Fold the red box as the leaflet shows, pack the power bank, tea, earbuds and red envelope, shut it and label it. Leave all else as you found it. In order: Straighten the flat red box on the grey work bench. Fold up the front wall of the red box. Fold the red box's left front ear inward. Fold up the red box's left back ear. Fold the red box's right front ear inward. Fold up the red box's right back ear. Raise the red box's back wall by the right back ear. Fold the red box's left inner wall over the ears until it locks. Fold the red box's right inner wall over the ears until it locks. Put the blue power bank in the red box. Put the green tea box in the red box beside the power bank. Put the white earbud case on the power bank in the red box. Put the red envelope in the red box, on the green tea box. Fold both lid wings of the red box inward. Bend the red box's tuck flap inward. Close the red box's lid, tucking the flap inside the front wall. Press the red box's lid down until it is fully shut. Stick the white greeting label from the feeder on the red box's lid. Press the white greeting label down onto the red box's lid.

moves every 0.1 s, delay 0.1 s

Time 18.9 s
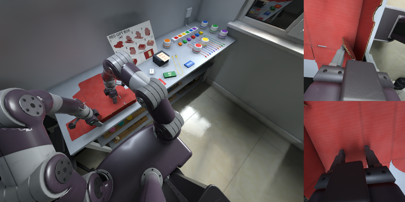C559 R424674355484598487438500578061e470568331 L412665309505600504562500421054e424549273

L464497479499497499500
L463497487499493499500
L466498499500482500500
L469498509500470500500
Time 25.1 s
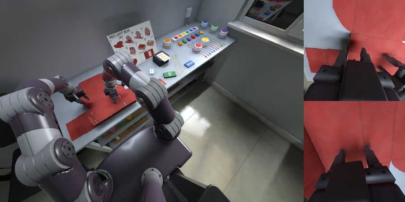C559 R424674355484598487438500578061e470568331 L380657345496599516579493561041e412564286

R507488502 L513475491499521501530
R513467506 L517489493499531501500
R519454511500500501497 L521495494499536502500
R528455511 L522497494499536502500
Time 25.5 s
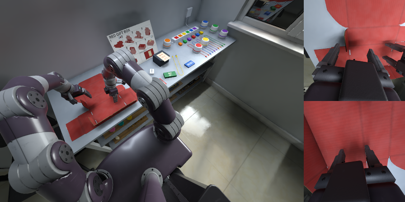C559 R427668356484598486437501578062e474563329 L385649341500599516593495535085e416557280

R536461509 L522499494499536502500
R542468506500500499500 L521499494499536501500
R544478495502500497500 L521500494499536501500
R545486482503500496500 L521500494499536502500
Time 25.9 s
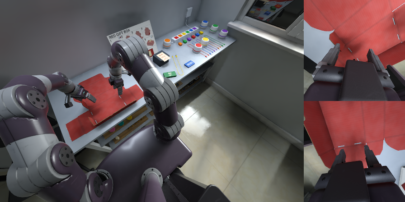C559 R441651360483598486438500578059e486551326 L394648339505599513598498481085e418554279

R545491471503500495500 L519501494499535502500
R545495464504500494500 L519505494499534501500
R545498462504500493500 L521512493500528501500
R541498464503500494500 L524520492500519501500
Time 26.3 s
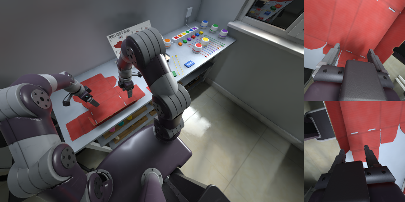C559 R460647350489599492438499578059e497541315 L403649337508599508574499433085e422554280

R527498477 L526533492500510501500
R510499491500500498500 L525543492
L515538494
L504525497
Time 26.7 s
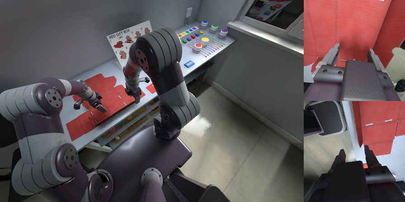C559 R471646340493600495438499579059e503537307 L413663335508600506561500421085e425558284

L500517498
R501499498 L500514498
L500512499
L500510500
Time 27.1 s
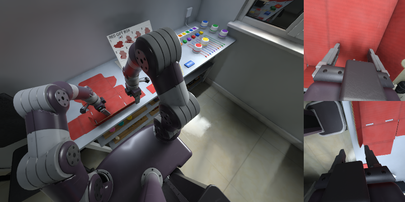C559 R471646340494600495438500578059e503537306 L415672334508599506561500421085e425563287

L501507499
hold
hold
hold
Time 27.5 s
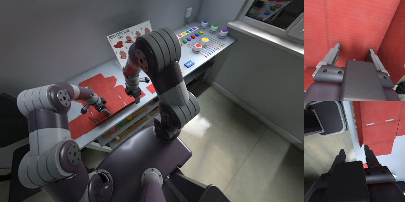C559 R471646340494600495438500578059e503537307 L414673334508600506561500421085e424564288

R511505487505501503511e509493488 Le499504501
R521514475509502506500
R517527482507501505500 L501507499
R506540497e482515526 Le499504501
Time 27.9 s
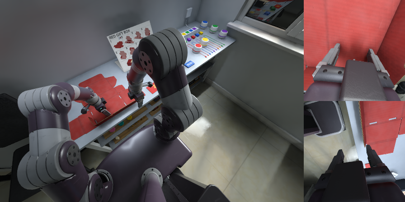C559 R476650335490599502439492579070e506536303 L414674334508600506561500421085e424564288

R500547505
R499545507
R493527511
R485508517
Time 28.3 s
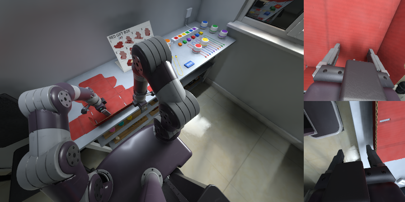C559 R477669335488599504439490579070e499547314 L414674334507600506561500421085e425564288

R480500518
R478499516
R474499511499500499500
R470499505497500498500
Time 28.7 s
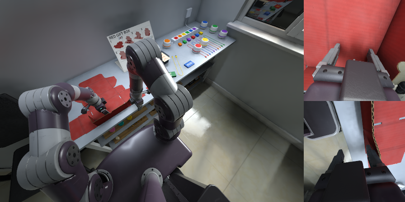C559 R470671342488599504440490579070e492550320 L414674334507600506561500421085e424565288

R468498495495499496500
R468495486494499495500
R471493479
R475491478499500500460
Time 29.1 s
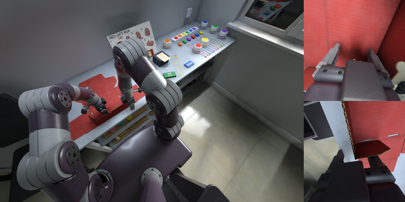C559 R457670341495600497439499579070e482551321 L414674334507600506561500421085e424564288

R483492488499500501460
R489494500499500501460
R493497505499500500490
R496499505500500500490
